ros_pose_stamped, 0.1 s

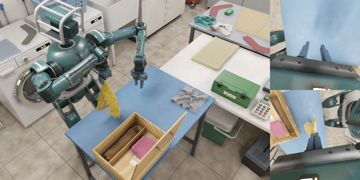R 347 -27 1179, -18 1 -98, -98 2 18, 3. L 350 279 919, 1 -5 -100, 100 -1 1, 38. Base. Camera 1146 -596 2084, -48 50 -72, 75 66 -4
right_pose: {position: {x: 0.3466, y: -0.0266, z: 1.1791}, orientation: {x: 0.698, y: -0.711, z: -0.064, w: 0.061}}
right_gripper: {position: 0.0026}
left_pose: {position: {x: 0.3496, y: 0.2786, z: 0.9190}, orientation: {x: 0.709, y: 0.705, z: -0.017, w: 0.022}}
left_gripper: {position: 0.0384}
base: {forward: 0.0000, left: 0.0000, turn_left: 0.000}

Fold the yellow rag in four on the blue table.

right_pose: {position: {x: 0.3466, y: -0.0266, z: 1.1792}, orientation: {x: 0.698, y: -0.710, z: -0.064, w: 0.061}}
right_gripper: {position: 0.0057}
